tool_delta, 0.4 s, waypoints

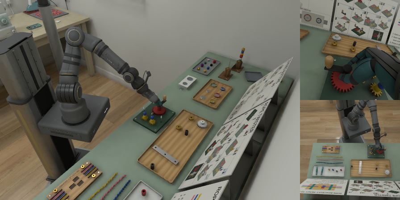R 50 761 865, 41 88 26, 52 1 -85, 17, tips 16 19 105, 13 60 105, 5 36 56. Base. Camera 826, 0 65 76, 100 0 0

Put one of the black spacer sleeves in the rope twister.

R499504482499500501501t498499500i500500501m500500506 B500500500
